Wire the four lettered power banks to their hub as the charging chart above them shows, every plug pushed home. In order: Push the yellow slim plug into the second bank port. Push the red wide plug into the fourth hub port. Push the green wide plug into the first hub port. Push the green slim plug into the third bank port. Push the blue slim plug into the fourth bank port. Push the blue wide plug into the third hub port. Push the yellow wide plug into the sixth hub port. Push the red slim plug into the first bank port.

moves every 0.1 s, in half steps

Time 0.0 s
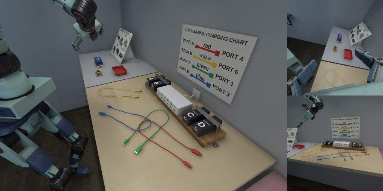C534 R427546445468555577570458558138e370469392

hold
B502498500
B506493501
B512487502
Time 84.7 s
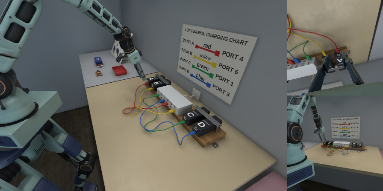C534 R495599450533593516459499591046e422487387

R484418439498500502540
R489424433498500502540
R491428431498500502540
R493434432498500502540
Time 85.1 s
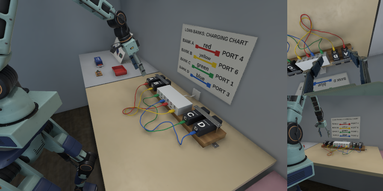C534 R492582435533593515459500591103e413477375

R492444442498500504540
R496460458498500504528
R497472474
R499486486498500500500
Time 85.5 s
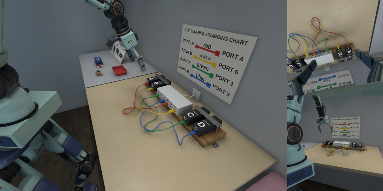C534 R491574427531594515459499591138e407473368

hold
hold
hold
hold
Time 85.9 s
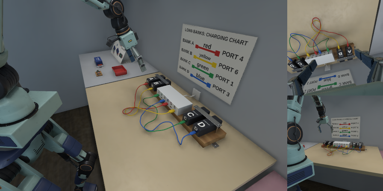C534 R491574427531594514459500591138e406473368

hold
hold
hold
hold
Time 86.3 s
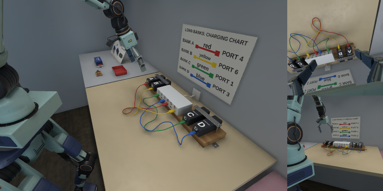C534 R491574427531594514459500591138e406473368

hold
hold
hold
hold
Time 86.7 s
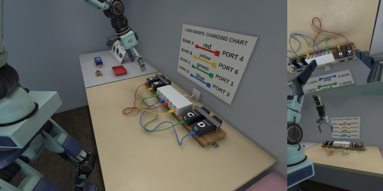C534 R491574427531594514459500591138e406473368

done
